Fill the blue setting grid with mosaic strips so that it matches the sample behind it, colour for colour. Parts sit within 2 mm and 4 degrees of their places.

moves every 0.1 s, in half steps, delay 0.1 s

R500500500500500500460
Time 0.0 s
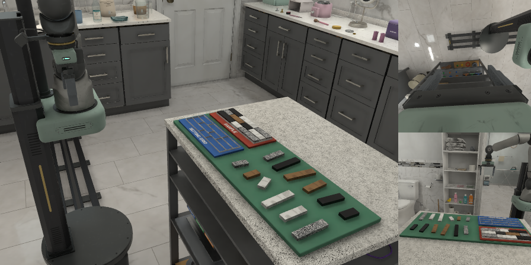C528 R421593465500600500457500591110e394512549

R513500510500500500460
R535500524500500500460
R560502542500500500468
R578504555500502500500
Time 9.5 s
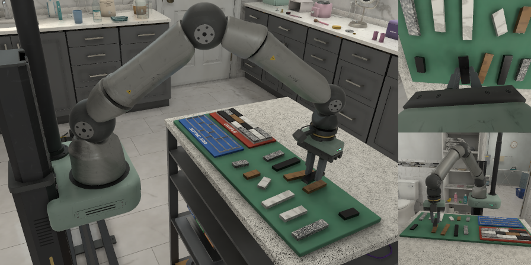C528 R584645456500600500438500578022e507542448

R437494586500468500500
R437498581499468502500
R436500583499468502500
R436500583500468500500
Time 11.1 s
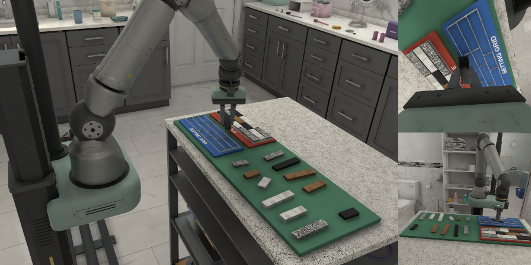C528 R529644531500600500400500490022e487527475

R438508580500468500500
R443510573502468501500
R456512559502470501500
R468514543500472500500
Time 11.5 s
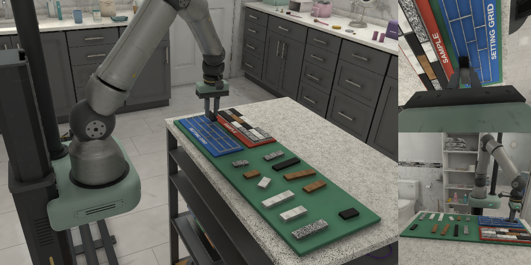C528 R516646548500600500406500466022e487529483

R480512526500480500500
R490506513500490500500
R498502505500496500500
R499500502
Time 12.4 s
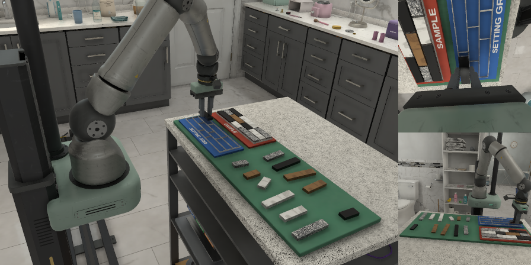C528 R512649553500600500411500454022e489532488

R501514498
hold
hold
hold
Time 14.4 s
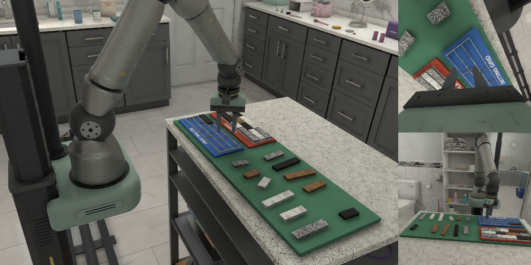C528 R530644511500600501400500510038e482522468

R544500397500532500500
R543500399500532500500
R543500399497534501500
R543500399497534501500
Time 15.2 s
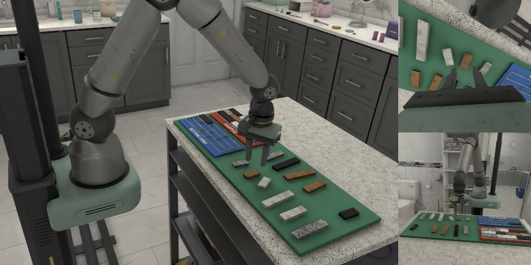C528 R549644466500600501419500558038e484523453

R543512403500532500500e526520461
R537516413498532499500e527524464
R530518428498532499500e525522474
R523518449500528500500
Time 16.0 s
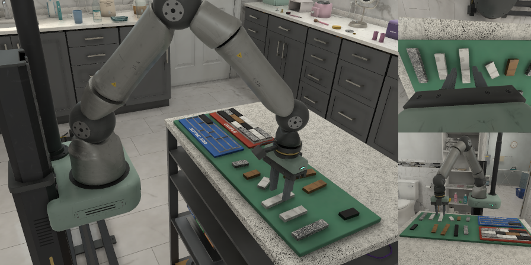C528 R560649439500600500447500585038e493530442

R500502500500500500500
hold
hold
R499512502
R498524504
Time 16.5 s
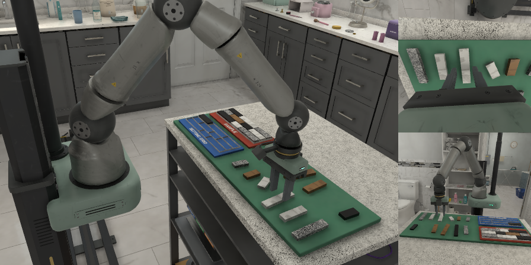C528 R560650439500600500447500585038e493530442

R498522504
R497514501
hold
hold
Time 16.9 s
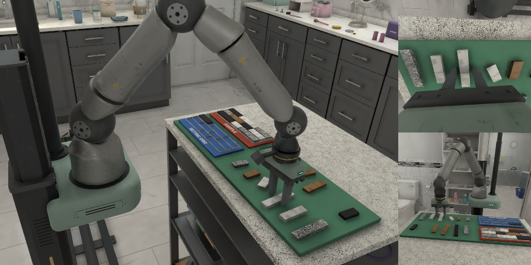C528 R560654440500600500447500585038e495532442

hold
R500500500500500500462
hold
hold
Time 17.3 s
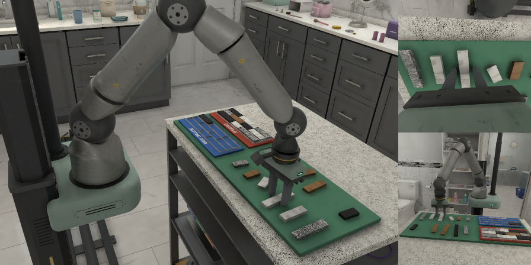C528 R560654440500600500447500585024e495532442

hold
R498490504500496500500
R498470510500486500500
R491460525500476500500
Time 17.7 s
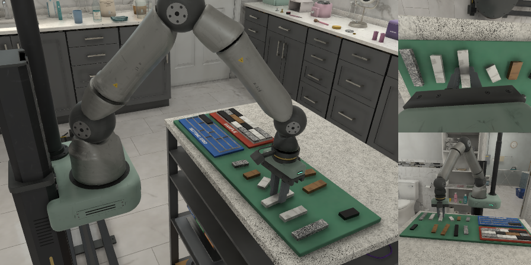C528 R560652440500600500444500583022e495531442

R481462546500468500500
R472472567500464500500
R467482584500464500500
R464488591500464500500
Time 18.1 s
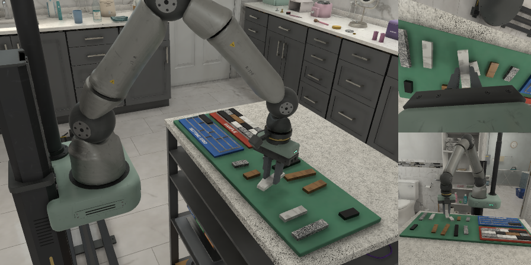C528 R555645452500600500426500567022e489526445

R461492592500464500500
R461496592502462501500
R463498593502462501500
R464498591500464500500
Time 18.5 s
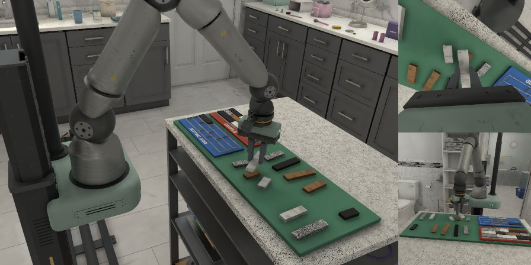C528 R547644472500600500410500543022e484523452

R463500593500464500500
R463500593500464500500
R464498591500464500500
R461500592500464500500
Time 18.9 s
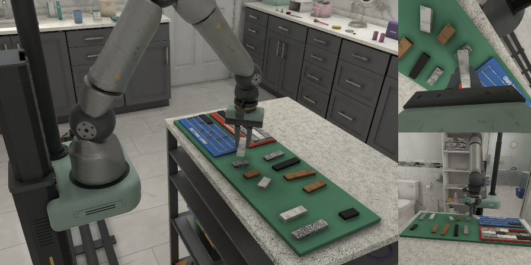C528 R539644493500600500401500517022e483522459

R461502592502462501500
R463502593502462501500
R463504593500464500500
R464506589500464500500
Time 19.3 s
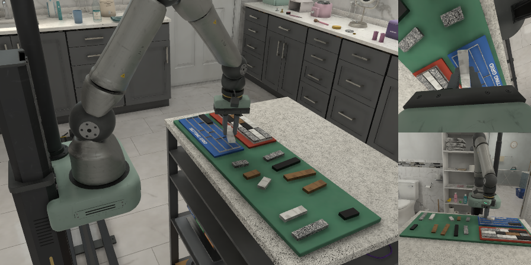C528 R531644513500600500401500488022e483523466

R467510579500464500500
R473514565500466500500
R481514546500470500500
R488510527502476501500
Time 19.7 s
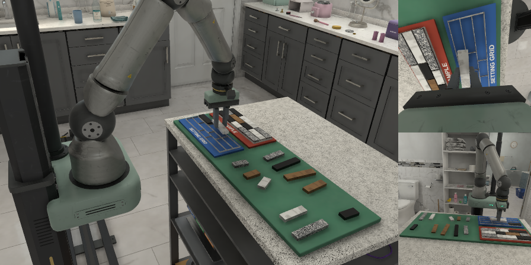C528 R524647529500600500407500462022e487526474

R495504515502486501500
R499502506
hold
hold
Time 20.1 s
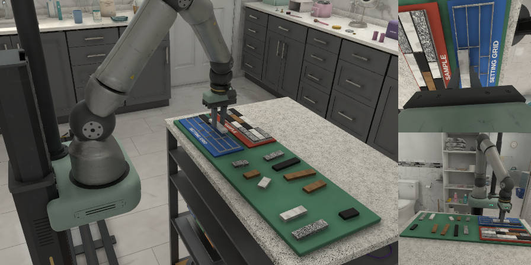C528 R523648533500600500411500454022e488528475

hold
R499510497
R498518499
R500520500
R500514500
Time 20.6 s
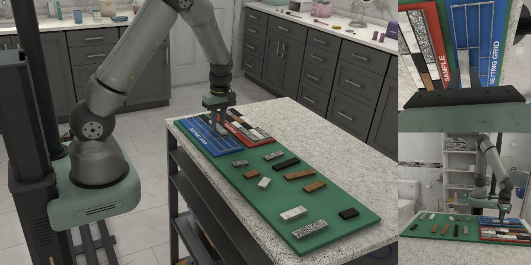C528 R523650532500600500411500454022e489528476

R500508500
hold
hold
hold
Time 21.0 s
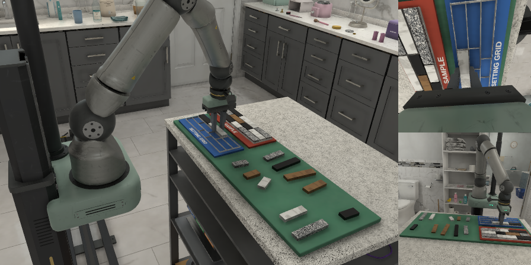C528 R523652532500600500411500454022e490529477

R500500500500500500516
hold
hold
hold
R501490498500504500500
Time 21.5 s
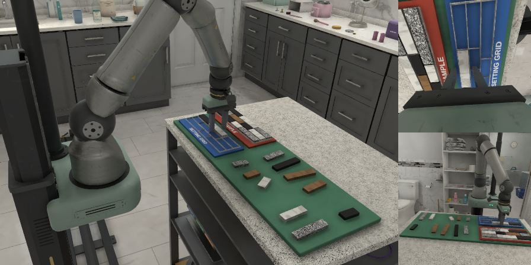C528 R523652532500600500411500454038e490529477

R503476497500514500500
R511468490500524500500
R522472479500530500500
R533478471500534500500
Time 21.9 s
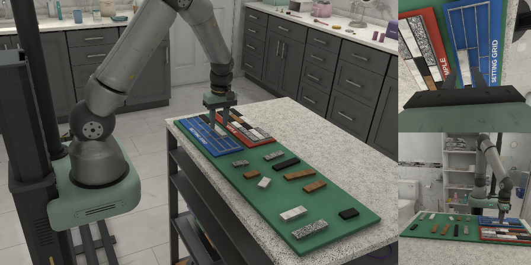C528 R524648531500600500407500464038e488527475

R542486466500536500500
R545492463500536500500
R544494461500536500500
R544496461500536500500
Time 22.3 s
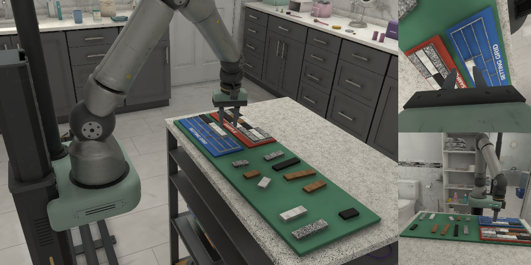C528 R532644524500600501401500490038e487526472

R545500463498536499500
R545500463498536499500
R543500462500536500500
R544500461500536500500
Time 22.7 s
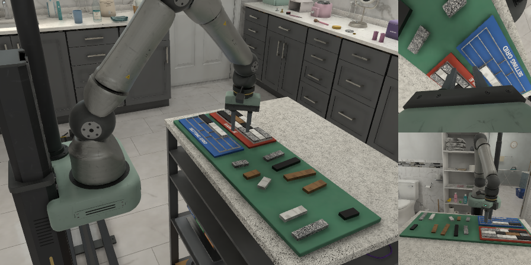C528 R542644516500600500402500517038e489527470

R546502461500536500500
R545502463500536500500
R544502461500536500500
R544504461500536500500
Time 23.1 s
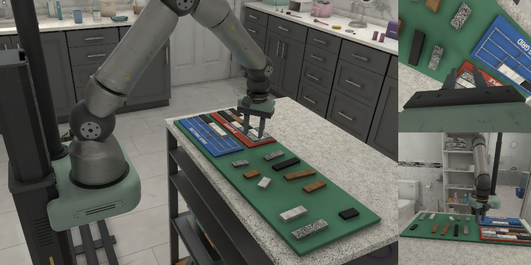C528 R552644507500600500410500544038e492529469

R544506461500536500500e521514487
R542510464500534500500
R539514467500536500500
R531518475500534500500
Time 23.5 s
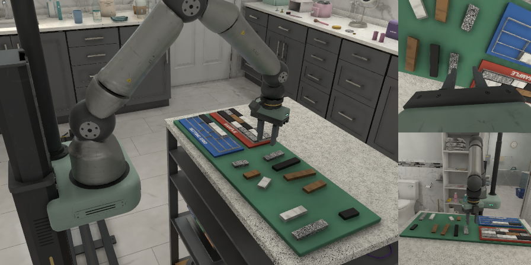C528 R561645498500600500426499567038e497532466

R523518482500530500500
R516514489501522498500
R507510494498512499500
hold
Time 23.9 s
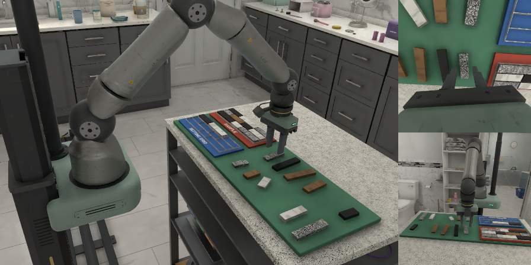C528 R567649494500600501442499582038e500535467

R500502500500502500500
hold
hold
hold
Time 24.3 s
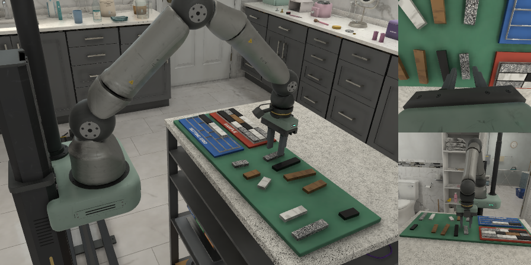C528 R567649494500600500445500583038e500535467

R497512501
R497524501
R497522501500498500500
R500514500
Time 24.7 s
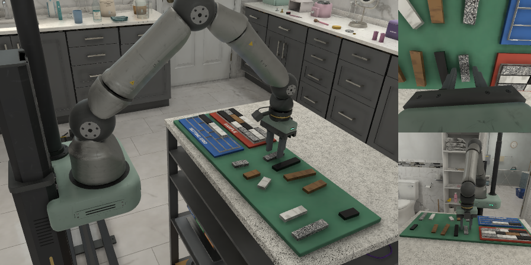C528 R567653494500600500444500583038e501536467

hold
R500502500
hold
hold
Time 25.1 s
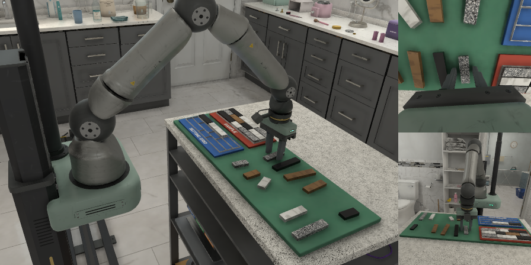C528 R567654494500600500444500583038e502537468

R500500500500500500462
R500500500
hold
hold
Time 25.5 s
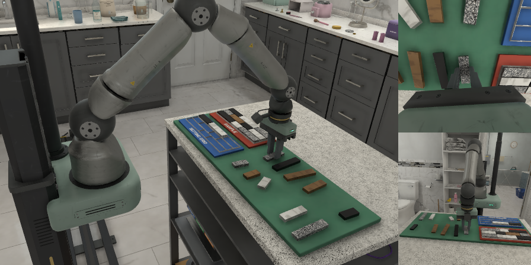C528 R567654494500600500444500583022e502537468

R500498500
R499480502500492500500
R494464504500482500500
R486460507500472500500
R480468511500466500500
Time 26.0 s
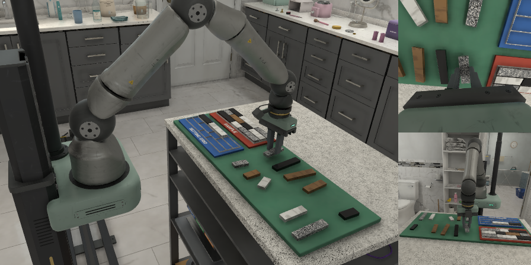C528 R566649494500600500436500577022e500535467

R474478515500464500500
R468486517500464500500
R466490518500464500500
R466494518500464500500
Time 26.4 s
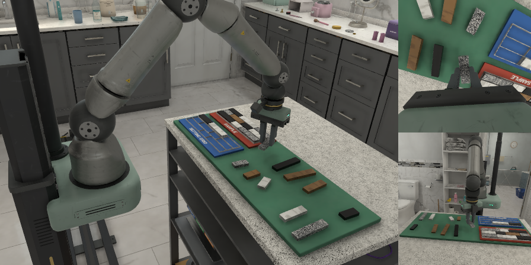C528 R560644498500600500418500557022e496531465

R468498518500464500500
R468500518500464500500
R466500518500464500500
R466498518500464500500
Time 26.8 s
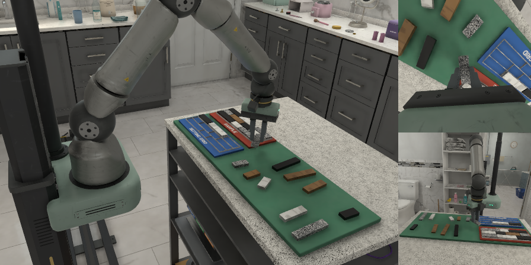C528 R552644502500600500405500532022e492528465

R466498518500464500500
R468500518499464502500
R468502518499466502500
R466502518500466500500
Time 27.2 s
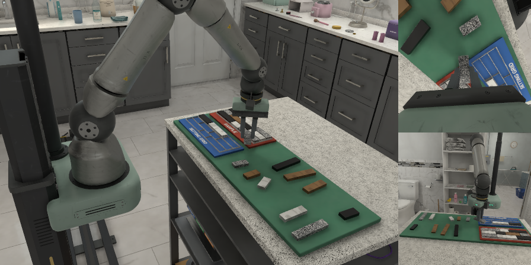C528 R545644506500600500400500505022e490527464

R466502518501464498500
R468504518500464500500
R470510517499464502500
R474512515502464501500
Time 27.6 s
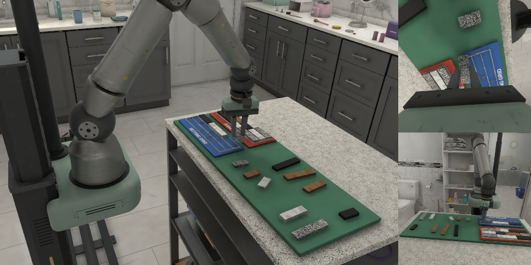C528 R538645510500600500403500477022e488525465

R480512511502468501500
R486512507500474500500
R491510505500484500500
R497504503500492500500
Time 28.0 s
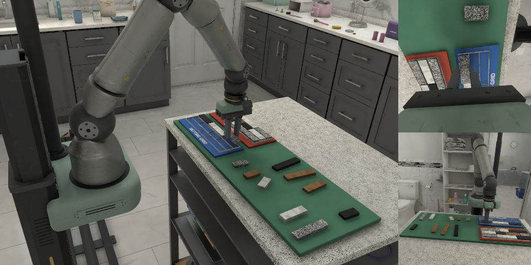C528 R534647512500600500410500456022e489526465

hold
R500500500
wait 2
R500508500
R500518500
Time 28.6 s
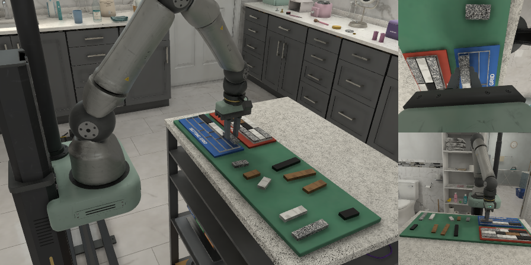C528 R533648512500600500411500454022e489526465

R500520500
R498514499
R498506499
R500502500
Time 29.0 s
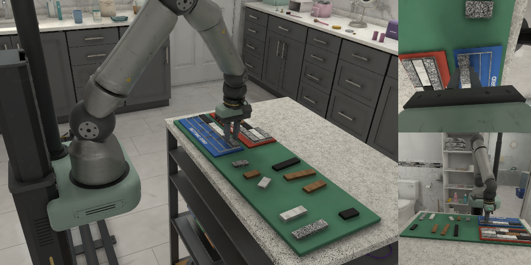C528 R533651512500600500411500455022e491527465

hold
hold
R500500500500500500516
hold
hold
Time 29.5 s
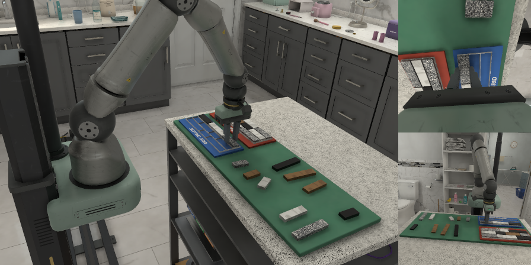C528 R533652512500600500411500455027e491528466

hold
R500498500
R503484499500508500500
R507470494500518500500
R516470488500528500500
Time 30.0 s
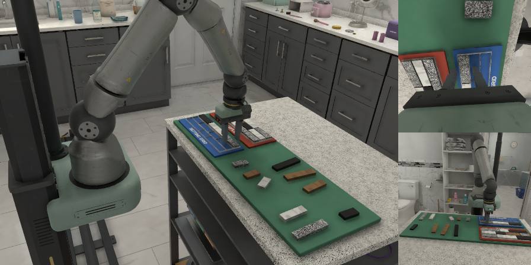C528 R533650512500600500410500457038e490527465

R526476481500536500500
R535482476500538500500
R539488471500536500500
R544494471500536500500
